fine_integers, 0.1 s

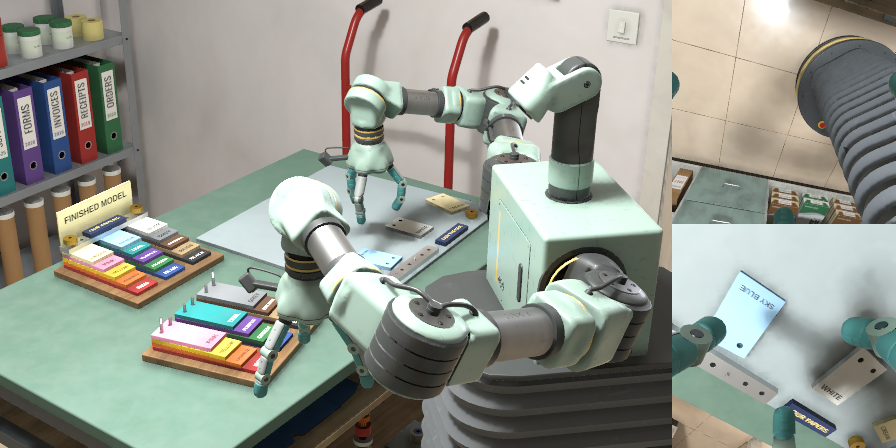R 226 -568 954, -3 -5 -100, -51 -86 6, 86, tips 0 -51 146, 44 26 147, -44 25 146. L 429 151 1049, 0 0 -100, 0 -100 0, 142, tips 0 82 147, 71 -41 147, -71 -41 147. Base. Camera 546 1360 1840, -12 -90 -43, -99 13 -1
22604,-56760,95396,29755,-8230,-289,8617,0,-5145,14648,4406,2566,14652,-4397,2547,14619,42868,15084,104869,31414,25,-54,14210,0,8201,14657,7109,-4104,14653,-7109,-4104,14653,0,0,0

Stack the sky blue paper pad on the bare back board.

22585,-56722,95439,29769,-8234,-266,8666,0,-5166,14648,4434,2591,14654,-4367,2484,14622,42832,15122,104893,31427,11,-24,14210,0,8202,14656,7110,-4105,14652,-7109,-4104,14653,2533,3379,-660
